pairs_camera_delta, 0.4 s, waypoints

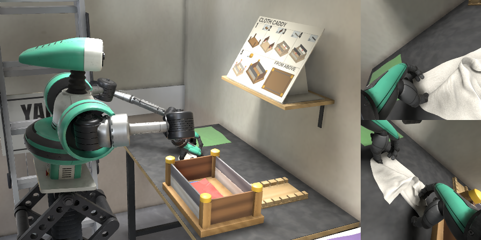R 44 206 1880, -6 93 35, 92 -9 38, 59, tips 15 10 124, 24 83 125, 6 84 125, -10 40 66, -22 39 60. L 59 157 2075, 2 97 25, -92 12 -36, 41, tips 15 -19 124, 24 -74 125, 6 -75 125, -10 -40 66, -21 -39 60. Base. Camera 1660, 2 -94 -34

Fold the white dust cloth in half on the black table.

R: position x=-2 y=+9 z=+2 rotation rx=-1.0 ry=-1.4 rz=+2.3 grip=+1 thumb thumb_x=+0 thumb_y=-1 thumb_z=+0 ring ring_x=+0 ring_y=+0 ring_z=+0 little little_x=+0 little_y=+0 little_z=+0 | L: position x=+0 y=+3 z=+2 rotation rx=+1.2 ry=-0.2 rz=+0.8 grip=+3 thumb thumb_x=+0 thumb_y=-1 thumb_z=+0 index index_x=+0 index_y=+0 index_z=+0 middle middle_x=+0 middle_y=-7 middle_z=+2 ring ring_x=+0 ring_y=+1 ring_z=+0 little little_x=+0 little_y=+1 little_z=+0 | base forward=+0 left=+0 turn_left=+0.0
